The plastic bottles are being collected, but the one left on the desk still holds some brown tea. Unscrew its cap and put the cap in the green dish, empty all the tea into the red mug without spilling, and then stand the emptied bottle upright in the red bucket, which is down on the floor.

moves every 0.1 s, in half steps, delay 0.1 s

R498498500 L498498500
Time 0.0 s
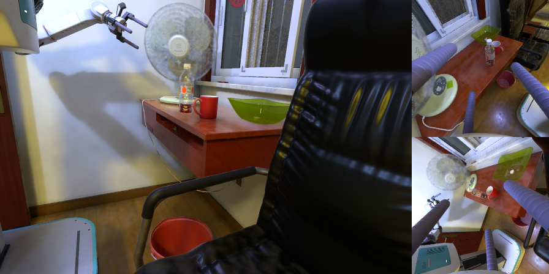C515 R522437394498542591599516495116e443431284 L415453542588542477477495403116e274469531

R496500502496500496500 L511504491498502502500
R495502506487500493500 L532510477493502507500
R491504515479502490500 L555516463489504509500
R490508523473504486500 L570522454485506511500
R490508525471506484500 L574524452483506511500
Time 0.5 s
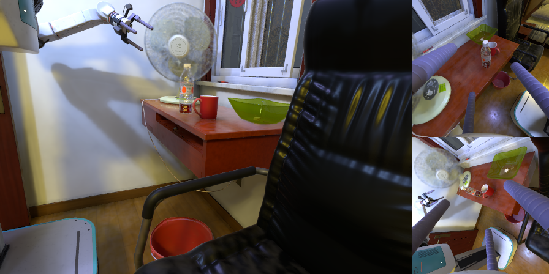C515 R521439396502552585599509492116e444429285 L424456536584546472475488404116e278463537

R488506525473506486500 L568522452485504509500
R488506527475508486500 L562520455487504507500
R488506529475510486500 L561518457486504505500
R489506537473514486500 L563518457486502503500
R488508545471518484500 L567520456488502501500
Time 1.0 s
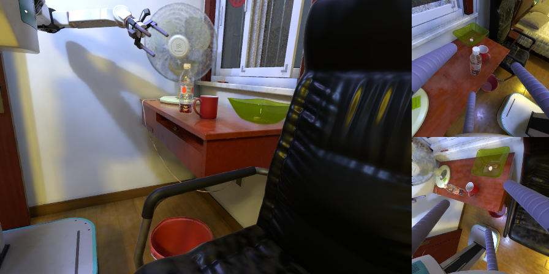C515 R519441405516571568598493484116e446421288 L443462523579548461472472408116e293439550

R484512553470520482500 L566522454490502499500
R481512564475524484500e527428556 L561522457494500495500
R480510570477528486500e536428573 L551522460499498488500
R478510576479532486500e544434589 L543520464503496486500
R475512582483534489500e551448604 L532520471508494481500
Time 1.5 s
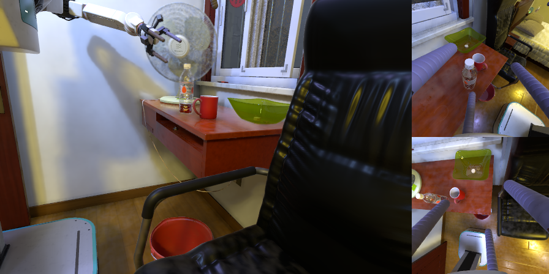C515 R515445422540582541590473466116e453403302 L461469511580543458470468410116e313421555

R473516587487534491500e556464618 L522518474514494477500
R475516586492534495500e554478624 L512516477520494472500
R473516585498534498500e548494624 L502518480526494470500
R473516585500534500460e545508625 L497516484527492468500e528484498
R471518583500534504460e537516625 L491514485531492465500e522510504
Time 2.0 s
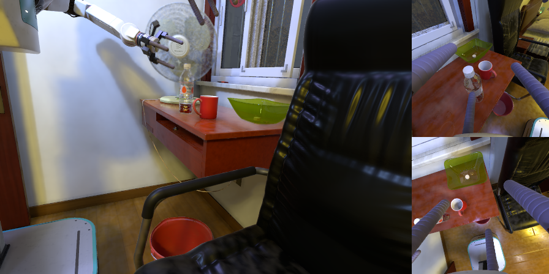C515 R508450446553583518573465442116e467394333 L465475506591529469470492405116e323415555

R469520583503534508460e522510623 L485518487535492463500e521532508
R469522583505534508500 L483518489537490461500e527540510
R468520579507532509500 L483518489537490461500
R468520573507528511500 L481518486537490461500
R471522567507528513500 L481518484537490459500
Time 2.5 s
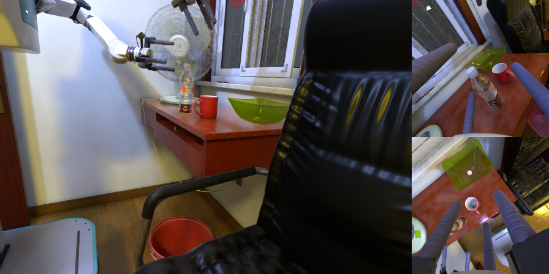C515 R500456470550587503553473420072e472395366 L462480503598503483483533407116e329422557

R473520562507526515500 L481518484537490459500
R473520558507524515500 L479518484535492461500
R471518557507524517500 L479518484535492459500
R471518557507524517500 L478520482535490457500
R470520555508524519500 L480520480535490457500
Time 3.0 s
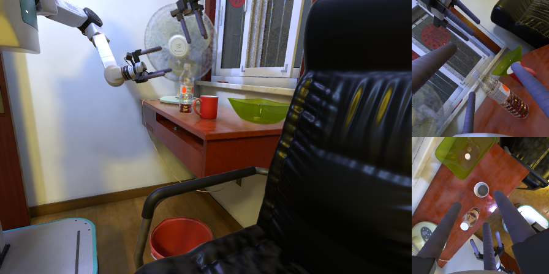C515 R492462488535594497534484407072e469400389 L456486499595470487510565425116e342437558

R468522555508524521500 L478522478536490455500
R469522557508524523500 L476526474536488453500
R467522557508524525500 L476530472536488451500e556580471
R466522555508522525500 L478530472536490449500
R470520549508520523500 L482528471534490453500
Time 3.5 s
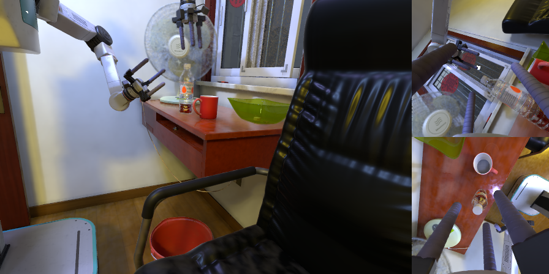C515 R483469504513599497513496401072e464409406 L450494493575437480549573453116e357458553

R477514534505514518500 L484522475525492466500
R484508519503508512500 L489514483516496479500
R490500505502504506500 L495504490507498489500
hold
R502498496
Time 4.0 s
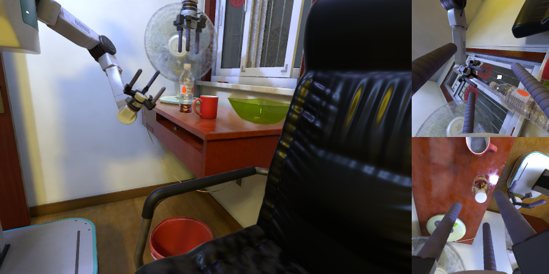C515 R479472512500600500503500400072e460415415 L447499489559425471568566468116e363469547

L500498498
hold
R498498496
hold
L500496496
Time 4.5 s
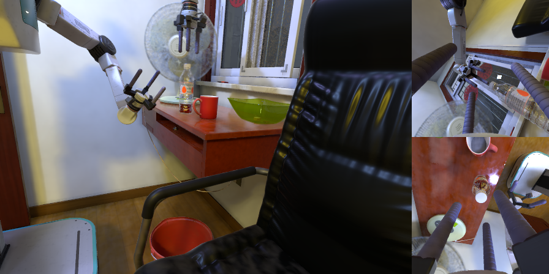C515 R479472512500600500504500400072e460416415 L447499489559425471568566468116e363470547

L500494496
hold
hold
R498520498
R498542498
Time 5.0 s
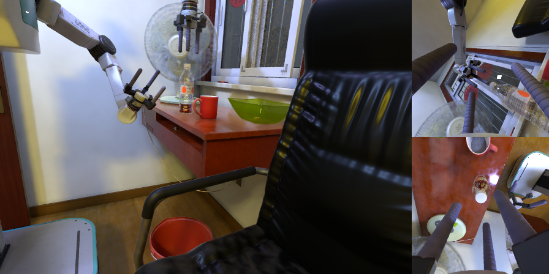C515 R479472512500600500504500400072e460416415 L447499489559425471568566468116e363469547

R500558496
R500562496
R498554496
R498536496500500500460
R498516496500500500460
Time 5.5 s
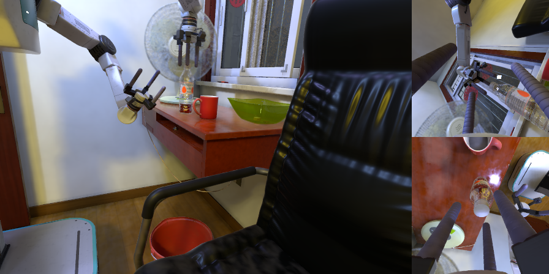C515 R479488512500600500504500400072e463424414 L447499489560425471568566468116e363469547

R498504498502500500460
R498498498502500498475
hold
R500496496500500500500
R500494496
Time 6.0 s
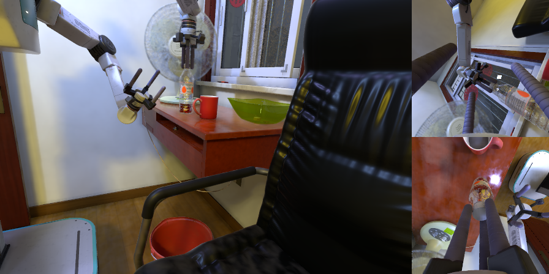C515 R479489512500600500504500400030e463425414 L447499489559425471568566468116e363469547

R500478494
R501456488502502502490
R503430470505504508500
R504416450507508517500
R504412433513516533500
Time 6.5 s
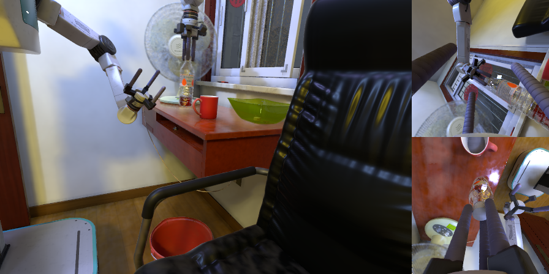C515 R480478508496600503501503400030e465421410 L447499489559425471568566468116e363469547

R505416419516522545500
R505426413516524551500
R503440413515524555500
R501452414511522555500
R499464414508520551500
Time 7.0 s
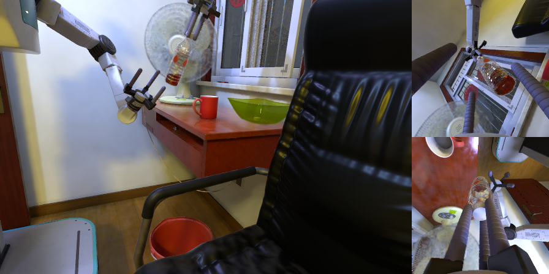C515 R481459486458588521476512404030e478423384 L447499489560425471568566468116e363469547

R498482426505514538500
R497498444504506522500
R496502470501502512500
hold
hold
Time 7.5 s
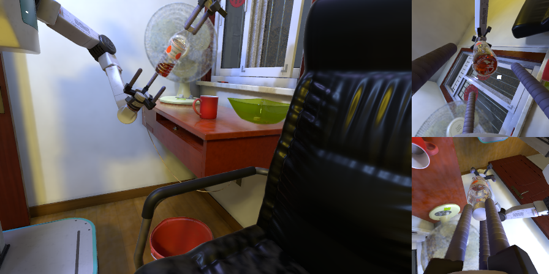C515 R481456472441575529465508407030e482432366 L447498488559425471568566468116e363469547

hold
hold
R498496494502500502500
R498494494
hold
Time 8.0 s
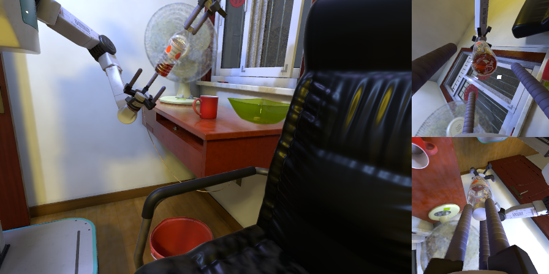C515 R481456472441575529465508407030e482432365 L447499488559425471568566468116e363469547

hold
hold
R484514503e500518504 L498498498500500500486
R471530510e500534504
R461544515
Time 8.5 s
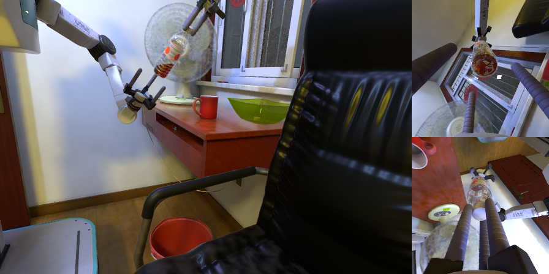C515 R479458473441575529465508407030e482433365 L447499488560425471568566468116e363469547

R457548520
R463540515
R473526510 L498498498500500500460
R486512503 L498498498500500500460
L500498498500500500469
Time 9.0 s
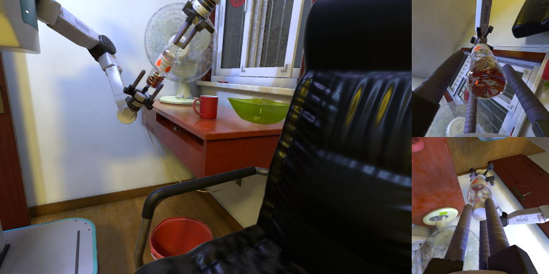C515 R471469477440575529465508407030e482442366 L447499489560425471568566468073e363469547

hold
R498500498502498498500 L500496496500502500500
R498500498509488493500 L498496498490512505500
R498500498521474488500 L498496498481526510500
R498498498535458481500 L498496498469542515491
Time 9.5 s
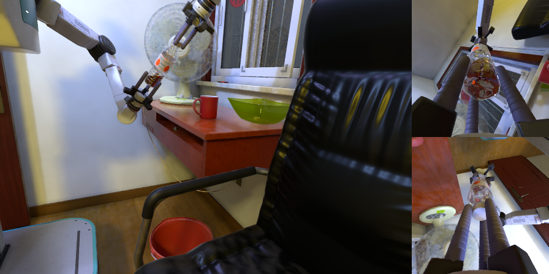C515 R471469477440574529471514405030e482442366 L447499489560425472564566460061e363470547

R498498498544446476500 L500496496457554520500
R498498498546442476500 L500496496454558522500e482518500
R498500498546442476500 L498496498454558522504e464530499
R498500500548442476500 L498496498455556520500e452536498
R498498500548442476500 L498496498455556520500
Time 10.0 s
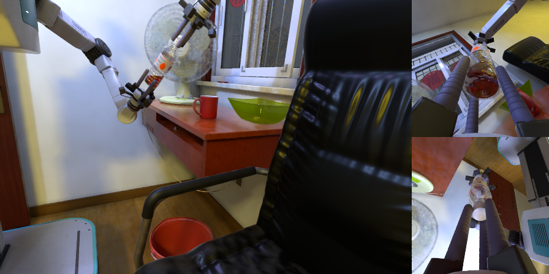C515 R471469477440575528527552419030e482441366 L447499488560426471518548414059e357473547

R498498498548442478500 L498496498453556520500
R500498498550442478500 L500496498454556522500
R500498498550444478500 L500496498454556522500
R498498498548444478500 L500496498453556520500
R498498498548442478500 L500496498453556520500
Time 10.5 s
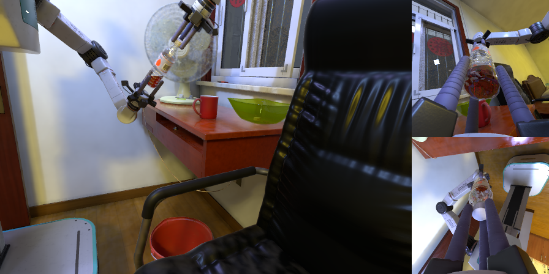C515 R471469477440575529571566477030e482441366 L447499488560426470461506408059e352477547

R498498498548442478500 L500496498454556522500
R498498498548442478500 L500496498452556522500
R498498498548442478500 L500496498454554522500
R498498498548444478500 L500496498454554522500
R498498498550444478500 L500496498452556522500
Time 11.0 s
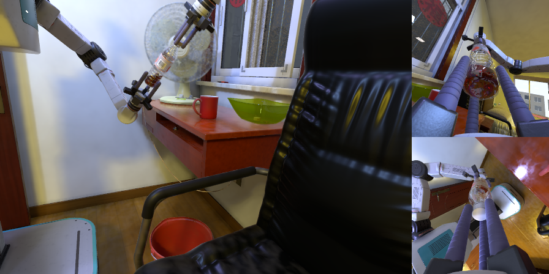C515 R471469477440575528577544547030e482440366 L447499488559425470424460449059e351478547

R498498498548442478500e498512504 L500496498454556522500
R498498498548442478500 L500496498454556524500
R498500500550442478500 L500498498454556524500
R498500500550442478500 L500498498454556524500
R498498498548444478500 L500496498456554524500
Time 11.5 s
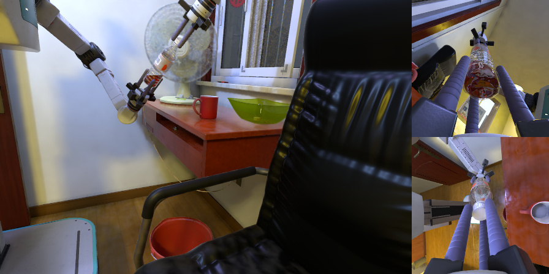C515 R471469477440575528540497592030e482441366 L447499488559425471426435517059e350479546

R498498498541452481500 L500496498461548519500
R498496498531462485500 L500496498469538515500
R502492496517478493500 L500496498483520509500
R503490494506492498500
R504490496
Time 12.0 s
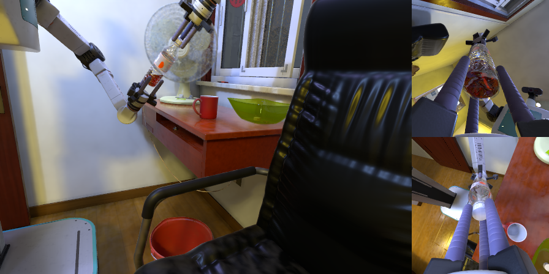C515 R472468477440575529504467594030e482440366 L447499488559425471448437557059e349480546

hold
L500498498
hold
R500496496
R515484491
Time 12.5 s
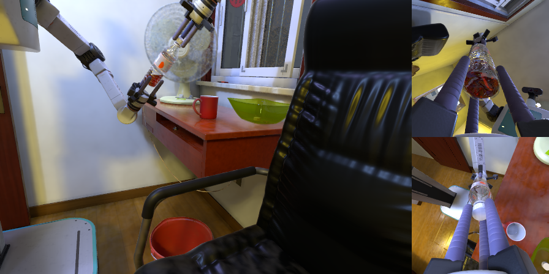C515 R472467477440575529504467594030e482440366 L447499488559425471447437557059e349480546

R537476489500502498500
R570492496501504490500
R599518506500506480500
R610544517498510474500
R612558525499512468500
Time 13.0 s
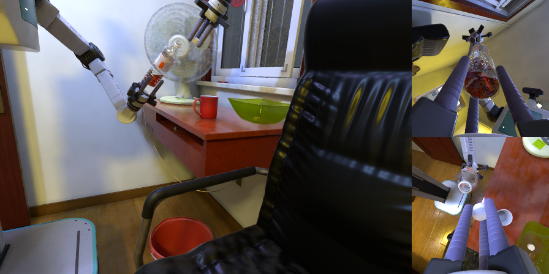C515 R490467477448580531504466594030e482434368 L447499488560425471448437557059e349479546

R611568529499514462500
R609570529499514460500
R607574529501514458500 L498496498
R605578531500516456500
R603582532500518454500
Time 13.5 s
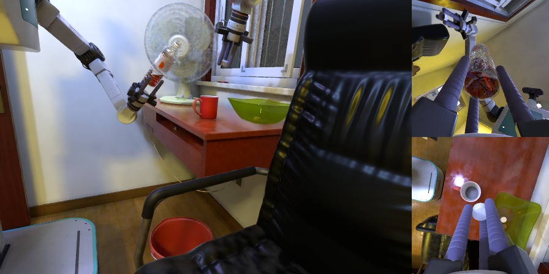C515 R521487485482592534504466594030e480435379 L447499489560425471448437557059e349479546

R601582532500518452500
R595586530500518450500e485552537
R587590529500518450500e481560540
R570596524500516454500e479558540
R554598520501514460500
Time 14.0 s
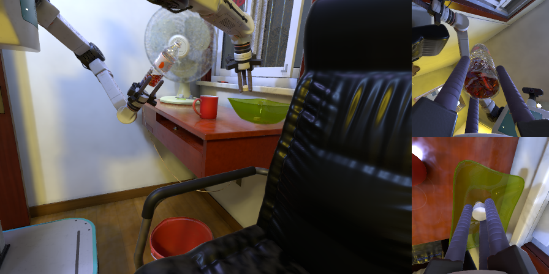C515 R548512493527591531505466594030e477445390 L447499489560425471448437557059e349479546

R531592511502510472500
R510578505503504486500
R500560502
R498542498500500498510
R496520498500500498508
